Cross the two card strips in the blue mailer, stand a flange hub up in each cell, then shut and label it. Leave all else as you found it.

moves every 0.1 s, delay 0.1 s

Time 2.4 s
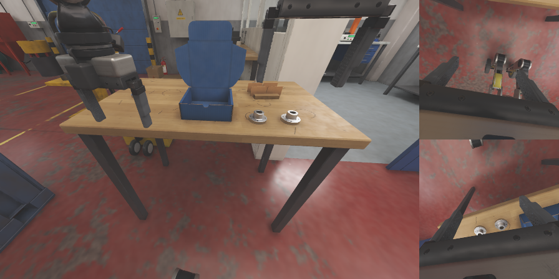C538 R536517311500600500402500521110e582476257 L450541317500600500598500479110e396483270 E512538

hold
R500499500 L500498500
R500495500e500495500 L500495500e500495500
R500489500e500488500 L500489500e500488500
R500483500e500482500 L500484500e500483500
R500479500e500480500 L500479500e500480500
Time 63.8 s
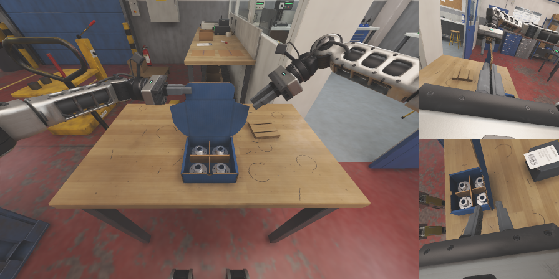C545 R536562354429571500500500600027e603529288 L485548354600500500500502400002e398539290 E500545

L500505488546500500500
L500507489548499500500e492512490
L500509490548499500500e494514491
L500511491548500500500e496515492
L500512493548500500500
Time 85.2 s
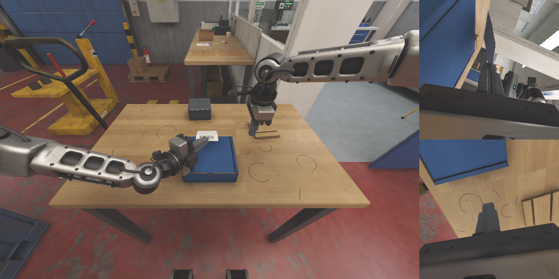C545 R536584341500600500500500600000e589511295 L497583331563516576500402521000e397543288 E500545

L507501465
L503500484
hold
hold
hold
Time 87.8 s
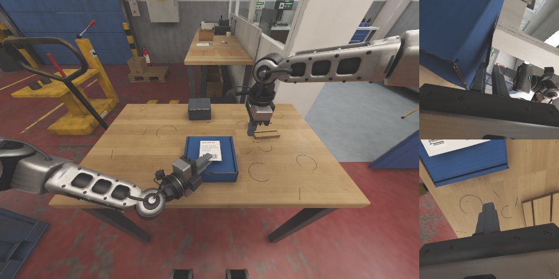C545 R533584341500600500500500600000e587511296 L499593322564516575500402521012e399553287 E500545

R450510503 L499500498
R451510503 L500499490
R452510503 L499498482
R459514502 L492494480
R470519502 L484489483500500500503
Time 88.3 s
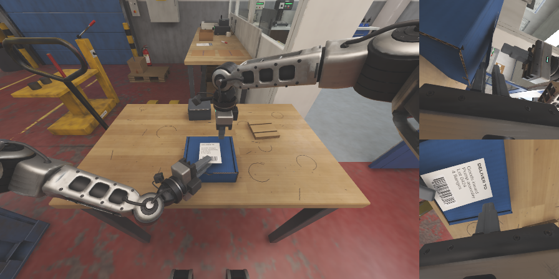C545 R507590342500600500500500600000e565515304 L499593318564516575500402521012e399554286 E500545

R484522501 L473486489
R495521500 L464486495500500500507e466477473
R500513500 L458487500e462473464
R500503500 L455489502501501499505e461475452
R500493497 L454490503e464481441
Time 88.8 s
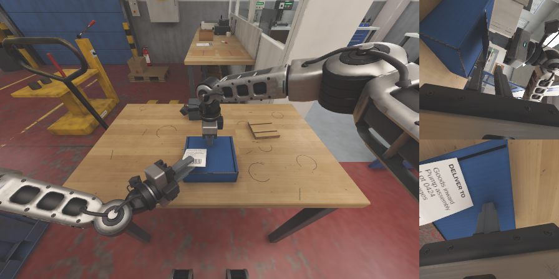C545 R499599343500600500500500600000e556522305 L483586313563516576500402521021e384545274 E500545

R500485491 L457491504500500500500e472485442
R500486480 L473494502e485491463
R501496472e510486497 L490498501
R501509481 L499500501
R500516493
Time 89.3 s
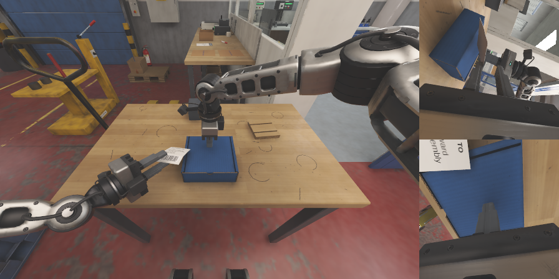C545 R499595335500600501500499600000e560516305 L466582314564516575500402521026e372538252 E500545

R500513499
R500503500
R500492497
R500485493
R500487482
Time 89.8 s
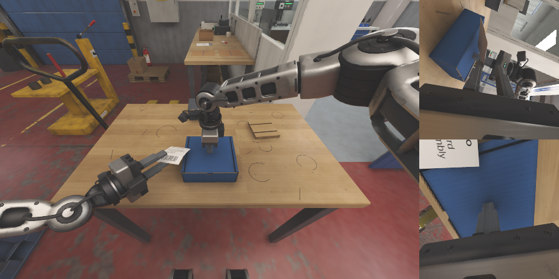C545 R499598333500600500500500600000e560517304 L466582314564516575500402521026e372538252 E500545

R501495473
R501508480
R500516493
R500513499
R500502500
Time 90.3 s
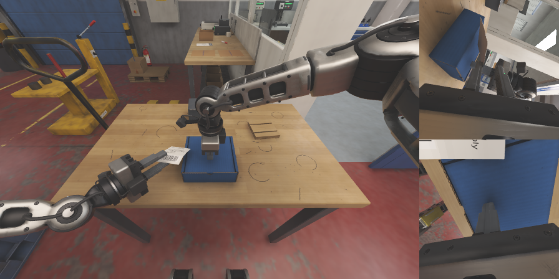C545 R499599324500600500500500600000e562516304 L466583314564516575500402521026e372538252 E500545

R500488500
R501477500
R506472501
R513472503
R522476506
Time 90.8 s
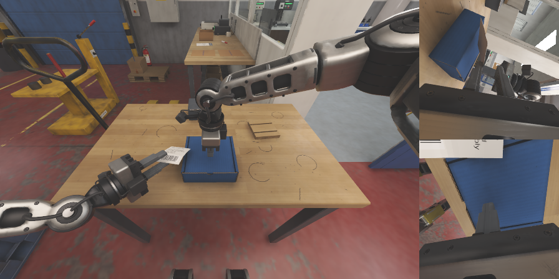C545 R500591325500600500500500600000e565512303 L466582314564516575500402521026e372538252 E500545

R530481508499500500526
R534483508e528491490
R534483508e528490488
R534483508e526492488
R532485508
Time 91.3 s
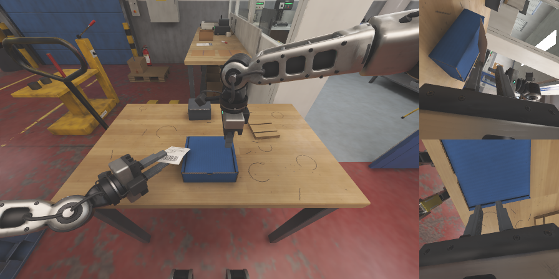C545 R515581328499600500500500600026e578506298 L466583314564516575500402521026e372538252 E500545

R520491505
R507497502
hold
hold
R500500500
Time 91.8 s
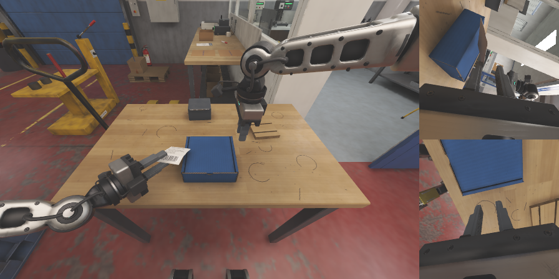C545 R524576331500600500500500600026e585505295 L466583314564516575500402521026e372538252 E500545

hold
L500500500500500500474
hold
hold
hold
hold
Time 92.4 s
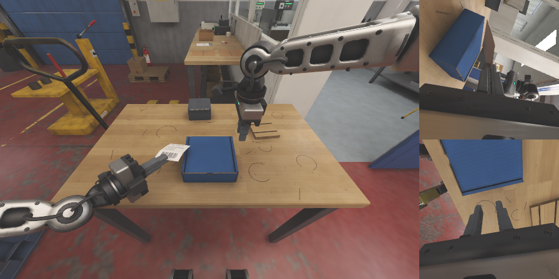C545 R524576331500600500500500600026e585505295 L466583314564516575500402521000e372538252 E500545

hold
hold
hold
L510499502500498500500
L527499505500495501500
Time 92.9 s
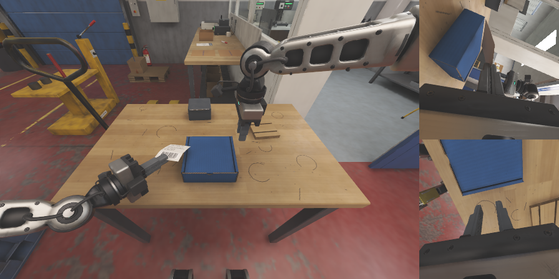C545 R524576331500600500500500600026e585505295 L467583314564516576500402521000e373539254 E500545

R492502505500500500490 L540500507500493502500
R476506513 L543501508500492502500
R463508518500500500487 L542501507499491502500
R459509519 L542501507499491502500
R463512518501500500494 L537503507500493502500
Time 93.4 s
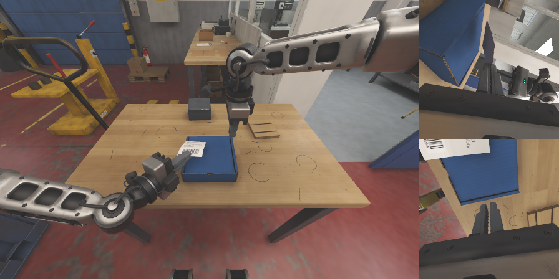C545 R515578335500600500500500600007e576507299 L485583318554517583500402521000e388549278 E500545

R468517515 L527508507500495501500
R474523511 L515513507500497500500
R482527506 L506516506e510507504
R491523502 L501517504
R497511500 L500517503
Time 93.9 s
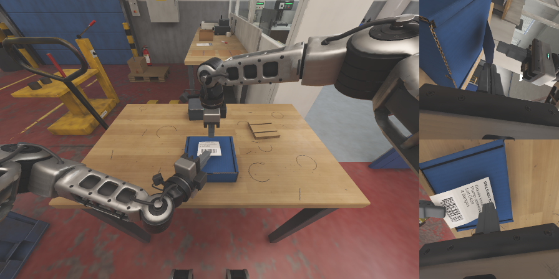C545 R500588342500600500500500600000e559515304 L498588321546518587500402521000e404558289 E500545

R500502500 L500514501
R500500500
L500502500
hold
hold
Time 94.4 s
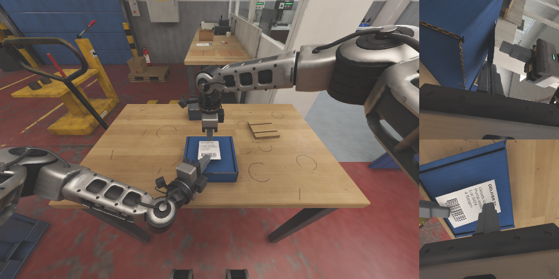C545 R499591342500600500500500600000e558517305 L498593322547518587500402521000e405560288 E500545

R499510502
R498520504
R498521504
R499515502
R500508500
